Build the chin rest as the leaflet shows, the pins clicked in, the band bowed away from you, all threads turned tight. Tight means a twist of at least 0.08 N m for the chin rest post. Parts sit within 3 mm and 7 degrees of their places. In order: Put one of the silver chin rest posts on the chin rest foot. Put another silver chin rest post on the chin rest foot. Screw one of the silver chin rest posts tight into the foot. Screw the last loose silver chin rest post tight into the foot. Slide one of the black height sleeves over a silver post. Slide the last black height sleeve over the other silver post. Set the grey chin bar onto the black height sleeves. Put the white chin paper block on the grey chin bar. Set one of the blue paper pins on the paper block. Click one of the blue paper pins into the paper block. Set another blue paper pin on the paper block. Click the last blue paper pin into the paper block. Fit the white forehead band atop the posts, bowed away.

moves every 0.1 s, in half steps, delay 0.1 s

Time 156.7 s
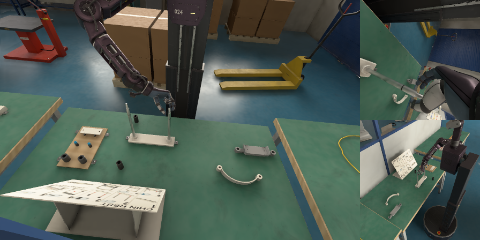C547 R491623383548563439571513569036t513515605i520564606m505564606r492534555l482532550e417545423

R436448493497480521500
R416462466495470533500
R404474446492462543500e510436480
R400476445491458547500
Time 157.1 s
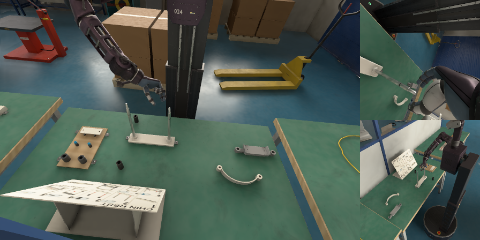C547 R479613384547567443560523576042t512512604i520567606m505566605r492534555l482532550e413530423

R398478448487456549500e504472493
R399474451483454549500
R397478452479450552500e497494501
R403478453478448554500e496498503
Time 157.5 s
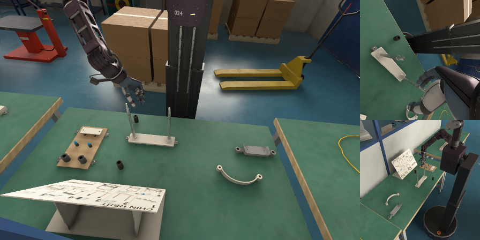C547 R459609374541576449526544586042t512512604i520567606m505566605r492534555l482532550e414523421

R407482459477450556500
R412482461477450556500e496494503
R416482466476450557500e492500507
R418484471478450558500e491502509
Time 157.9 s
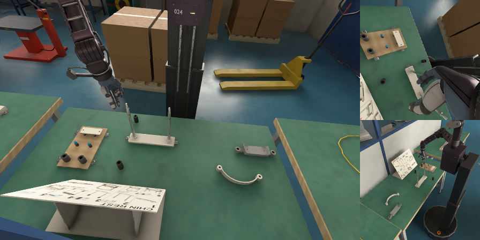C547 R440605365530581450478557579042t512512604i520567606m505566605r492534555l482532550e414521421

R422486477481454562500e496498505
R422486477482458565500
R421484479483464567500e496504503
R418484480484466570500e496510503
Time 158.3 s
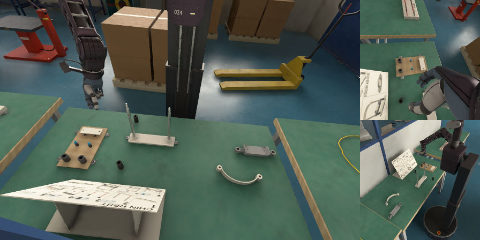C547 R423603360514583446435549558042t512512604i520567606m505566605r492534555l482532550e413521423

R411484481487472567500e497514501
R409486480489476564500e502510496
R412484479493480555500
R426484482497484543500
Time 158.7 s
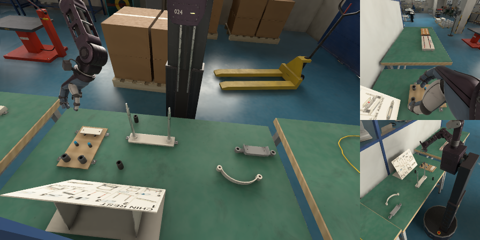C547 R405599356490579439410518539042t512512604i520567606m505566605r492534555l482532550e412522423

R454488489498490526500
R484494497498496513500
R499498502
hold
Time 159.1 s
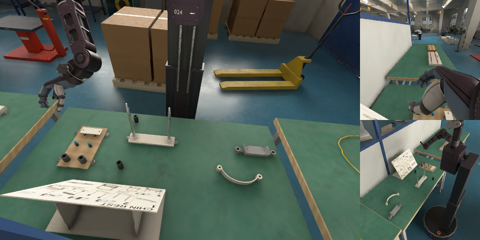C547 R394597353479575437405500531042t512512604i520567606m505566605r492534555l482532550e413523423

hold
B499502499
B495508495
B489516489
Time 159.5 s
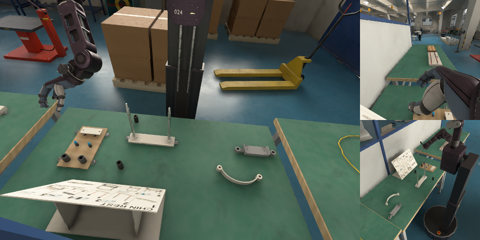C547 R394598353479574437405500532042t512512604i520567606m505566605r492534555l482532550e413524423

B483525483
B478534478
B474541474
B470548470
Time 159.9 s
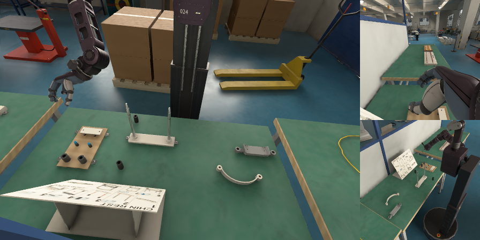C547 R399598363476574438407500536042t512512604i520567606m505566605r492534555l482532550e421523432

B467552467
B465556464
B463559462
B463559461
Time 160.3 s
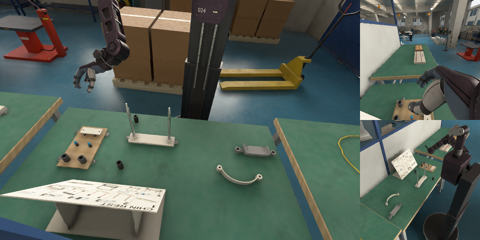C547 R412598384470574440411500545042t512512604i520567606m505566605r492534555l482532550e440523451

B463560461
B464558463
B466555465
B468550468
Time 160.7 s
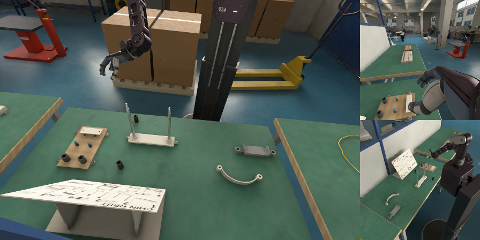C547 R428597407464574444416500554042t512512604i520567606m505566605r492534555l482532550e463524470

B472544471
B476536476
B481530481
B486521486
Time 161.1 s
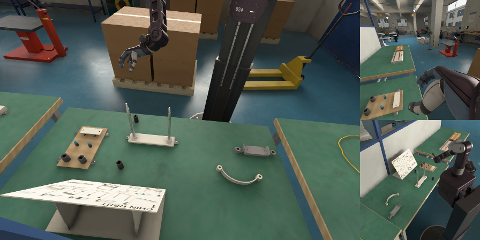C547 R443597423459574447421500561042t512512604i520567606m505566605r492534555l482532550e483524483

B492512492
hold
hold
hold
